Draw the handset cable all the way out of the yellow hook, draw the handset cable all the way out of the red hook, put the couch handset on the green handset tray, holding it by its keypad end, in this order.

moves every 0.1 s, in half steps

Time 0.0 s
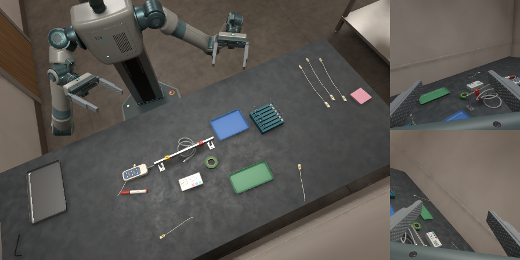C565 R397697374586507450457460419128e302764384 L517724429483507402402495517128e498792527

R496498501500500500496 L496498501
R494514491505496503500
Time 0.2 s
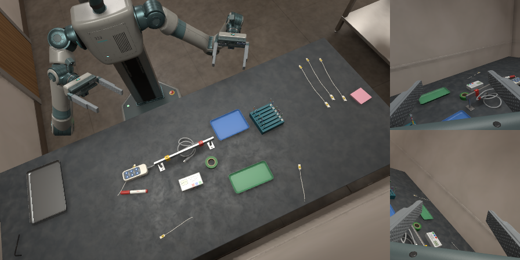C565 R397697374587507450457460419127e302764384 L517724429483507402402495517128e498792527

R492536475512488505492
R486564454519478510500
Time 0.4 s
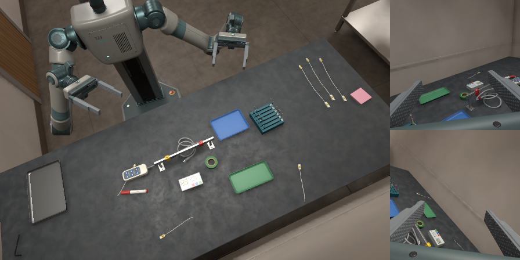C565 R397699372587510452459461417119e300765385 L517724429483507402402495517128e498792527

R483584440524472514493
R478598431527468518500
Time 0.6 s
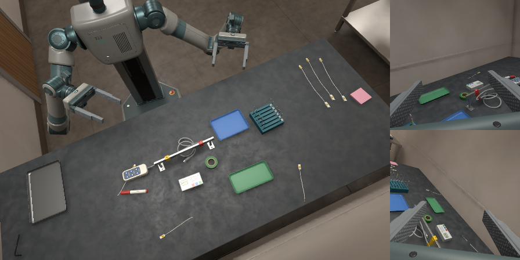C565 R396708366591518463470467411112e294768388 L517724429483507402402495517128e498792527

R478602429530468519494 L499496502
R477604425528468522500e459500510
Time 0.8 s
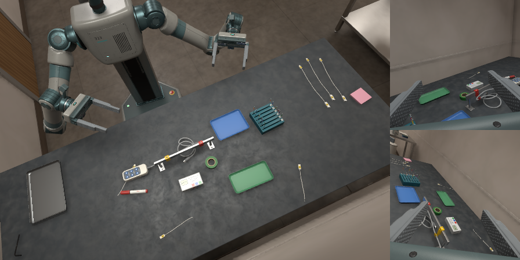C565 R394717360593526474481473406106e287769390 L517724429483507402402495517128e498792527

R477606425527468524494e477490500
R474608424526468528500e493480489
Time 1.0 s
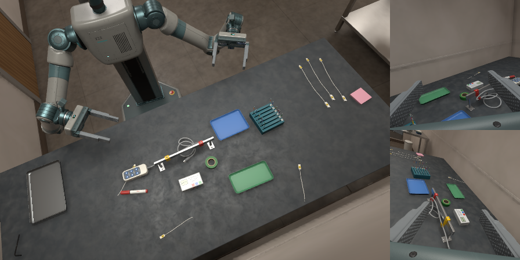C565 R392726353593535485492480402100e285769390 L517724429483507402401495517128e498792528

R474610422524470529494
R472612423521470532500
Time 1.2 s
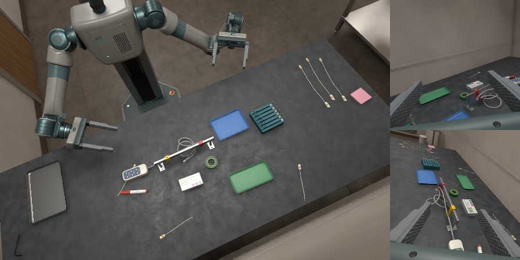C565 R391733348591541494500485401094e285767389 L517724429483507402401495516128e498792527

R472614423517472533495
R472614423515472533500
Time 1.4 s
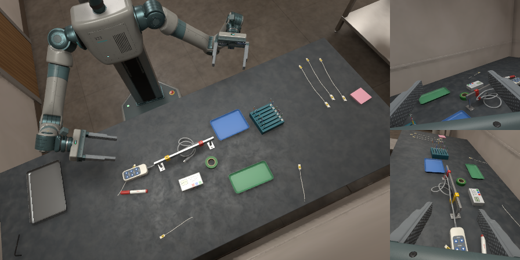C565 R388745339585551507513492401089e286763387 L517724429483507402401495516128e498792527

R472616425510474532497
R473620428506476530500
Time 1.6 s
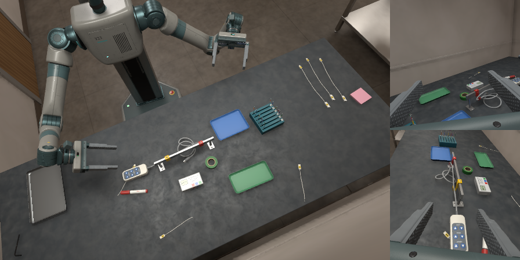C565 R386755333580558516522497402086e290759384 L517724429483507402401495516128e498792528

R475624434502480524500
R477616444499484521500
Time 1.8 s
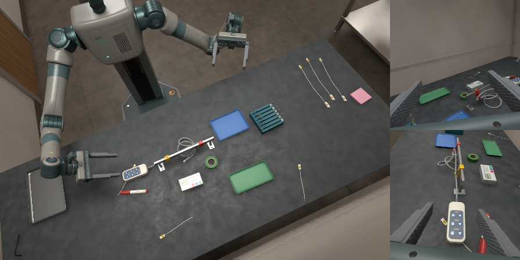C565 R384766327574563522528500404086e294756381 L517724429483507402401495516128e498792528

R481602457496486516500
R487570472495492512500
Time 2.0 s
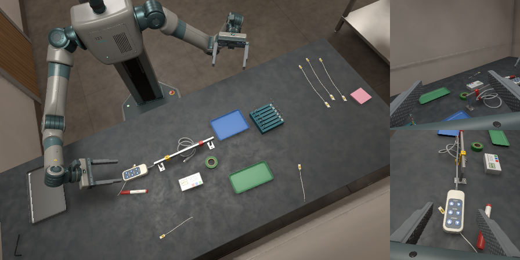C565 R383773324572566524531501405086e297754380 L517724429483507402401495516128e498792528

R492538485
hold
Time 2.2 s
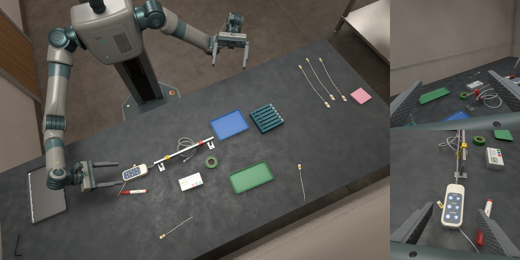C565 R383777322570568524533500406086e299754380 L517724429483507402401495516128e498792528

hold
hold
R499498502500500500500
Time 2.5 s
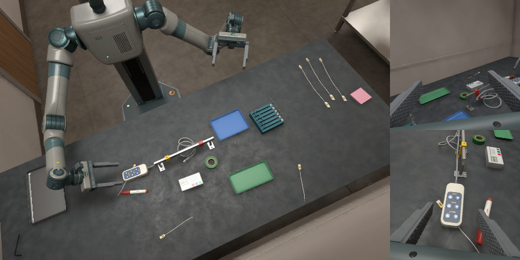C565 R382778322569568524533500405086e299753380 L517724429483507402402495517128e498792528

hold
R501504504
R506520507e514514505
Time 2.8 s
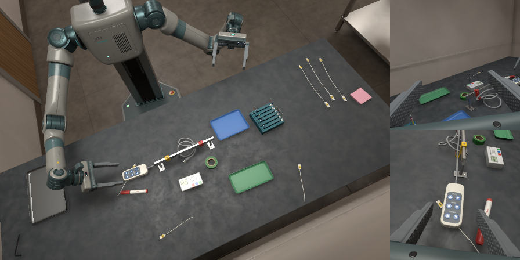C565 R383778322569568524533500405086e299754380 L517724429483507402402495517128e498792528

R515538511
R520552513
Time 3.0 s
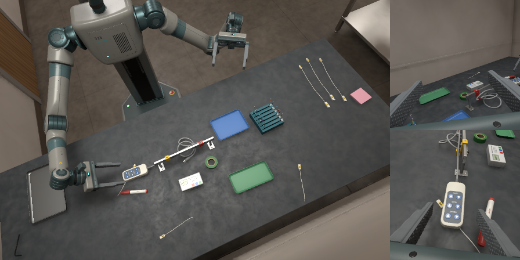C565 R384781323569568524533500406086e300755380 L517724429483507402401495517128e498792528

R522556515
R518552512
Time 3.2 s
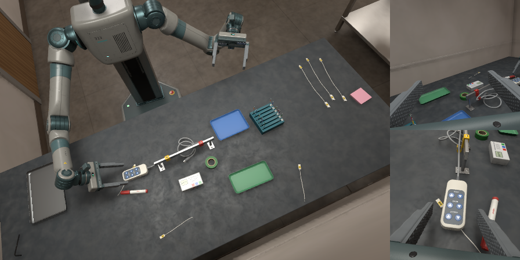C565 R386787324569568524533500406086e301758381 L517724429483507402401495517128e498792528

R515546509
R512540507
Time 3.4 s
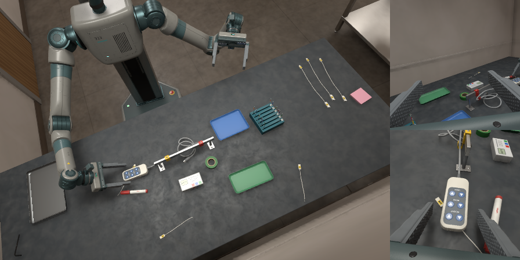C565 R388791325569568524533500406086e301760382 L517724429483507402402495517128e498792528

R510536506
R505522505
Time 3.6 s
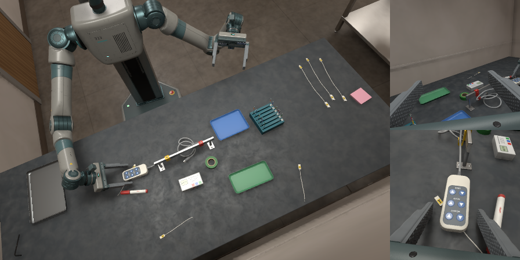C565 R388793325569568524533500406086e302762383 L517724429483507402402495517128e498792528

hold
hold
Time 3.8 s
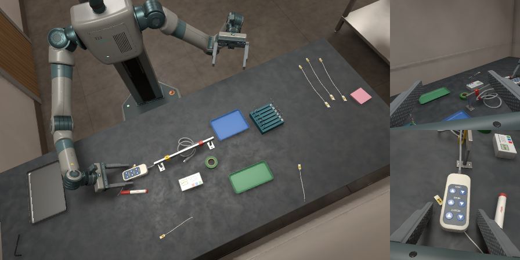C565 R389794325569568524533500405086e302762383 L517724429483507402402495517128e498792528

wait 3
R497498503
hold
hold
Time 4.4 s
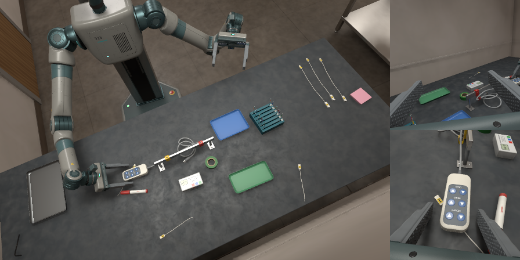C565 R389794325569568524533500405086e302762383 L517724429483507402402495517128e498792528

R497496503
hold
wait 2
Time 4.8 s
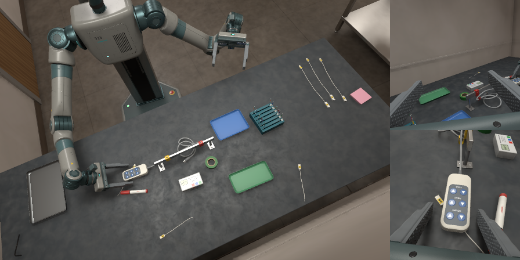C565 R389794325569568524533500405086e302762383 L517724429483507402402495517128e498792528

R498498500500500500460
R498498500500500500460
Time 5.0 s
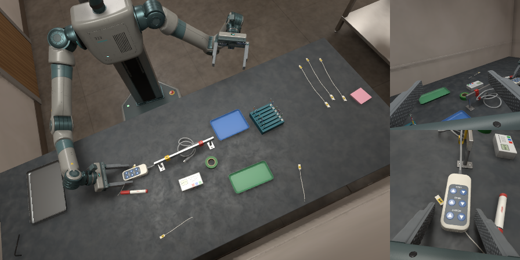C565 R389794325569568524533500405062e302762383 L517724429483507402402495517128e498792528

R498498500500500500464
hold
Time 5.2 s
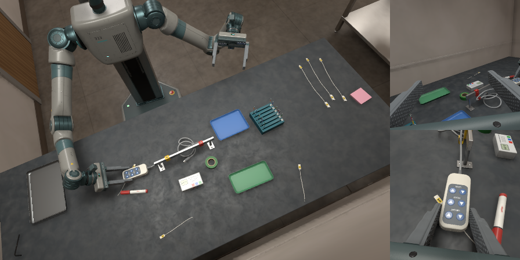C565 R389794325569568524533500405055e302762383 L517724429483507402402495517128e498792528

R499492502
R501464506
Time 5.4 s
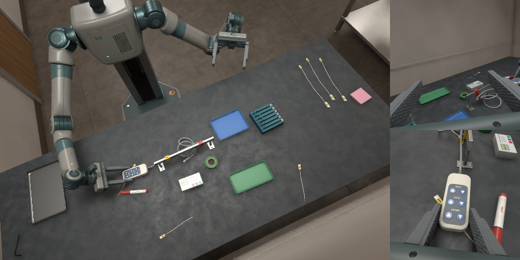C565 R389794325569568524533500405055e302762383 L517724429483507402402495517128e498792528

R504432507500500498500
R509402510
